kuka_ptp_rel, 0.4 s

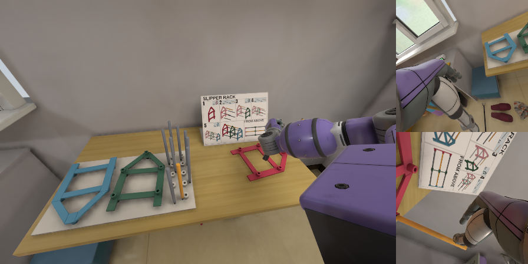R joints 71 87 -89 99 -6 -80 48, 353 -684 190, -28 -93 -23, 95 -30 4, 13, tips 15 27 125, 15 67 126, 7 44 74, -10 40 66. L joints -1 61 72 125 83 -105 7, 295 456 366, 0 0 -100, -100 0 0, 96, tips 15 12 123, 21 -106 124, 4 -106 125, -13 -107 122. Torso joints 469. Base. Head -34 38. Camera 140 -48 590, 65 -44 -62, -56 -83 0

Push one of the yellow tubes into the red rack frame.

R: PTP_REL {A1 4.05, A2 9.21, A3 5.55, A4 2.69, A5 15.65, A6 14.42, A7 -3.17}
L: PTP_REL {A1 0.00, A2 0.03, A3 -0.05, A4 -0.04, A5 -0.02, A6 0.04, A7 0.00}
